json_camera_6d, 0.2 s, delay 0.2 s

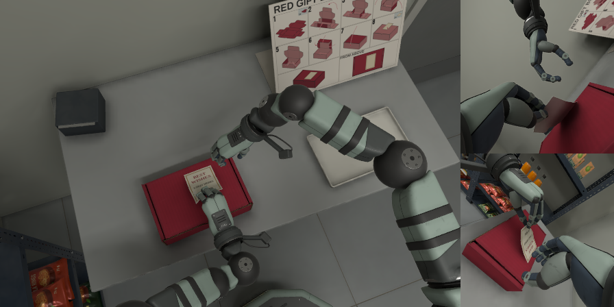R 3 13 932, -2 35 94, -94 32 -14, 31, tips 13 18 104, 17 60 105, 3 61 105, -11 62 102. L -51 97 910, -39 -33 86, 23 87 44, 0, tips 13 -33 104, 18 -42 105, 4 -42 105, -11 -39 101. Base. Camera 1038, 2 -35 -93
{"right": {"position": [0.003, 0.013, 0.932], "rotation": [0.345, 0.882, -0.321, -0.938, 0.315, -0.142], "gripper": 0.031, "thumb": [0.013, 0.018, 0.104], "index": [0.017, 0.060, 0.105], "middle": [0.003, 0.061, 0.105], "ring": [-0.011, 0.062, 0.102]}, "left": {"position": [-0.051, 0.097, 0.910], "rotation": [0.893, -0.368, 0.259, 0.231, 0.868, 0.439], "gripper": 0.000, "thumb": [0.013, -0.033, 0.104], "index": [0.018, -0.042, 0.105], "middle": [0.004, -0.042, 0.105], "ring": [-0.011, -0.039, 0.101]}, "base": [0.000, 0.000, 0.000]}

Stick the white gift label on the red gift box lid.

{"right": {"position": [0.003, 0.013, 0.932], "rotation": [0.345, 0.882, -0.321, -0.938, 0.315, -0.142], "gripper": 0.031, "thumb": [0.013, 0.017, 0.104], "index": [0.017, 0.061, 0.105], "middle": [0.003, 0.061, 0.105], "ring": [-0.011, 0.062, 0.102]}, "left": {"position": [-0.045, 0.122, 0.934], "rotation": [0.892, -0.370, 0.260, 0.233, 0.869, 0.436], "gripper": 0.000, "thumb": [0.012, -0.043, 0.100], "index": [0.017, -0.035, 0.102], "middle": [0.004, -0.038, 0.103], "ring": [-0.011, -0.039, 0.101]}, "base": [0.000, 0.000, 0.000]}
